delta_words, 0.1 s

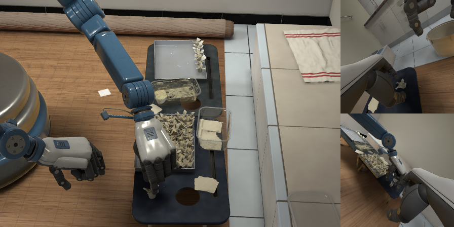R -238 1145 1077, 19 98 7, 92 -21 34, 53, tips 21 15 177, 21 118 178, 9 62 106, -14 57 94, -30 55 85. L -51 1253 1154, 7 98 -19, -35 20 92, 30, tips 21 -28 177, 22 -97 178, 9 -62 105, -14 -57 94, -30 -56 85. Camera 1525, 0 64 76, 100 -1 0

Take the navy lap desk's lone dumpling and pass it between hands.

R right 27 down 6 away 9 tipaway 0 open 1t500500500i499500500m500500500r500501500l500500500 L left 1 up 47 away 14 tipaway 0 close 7t500493500i500500500m500500500l500500500
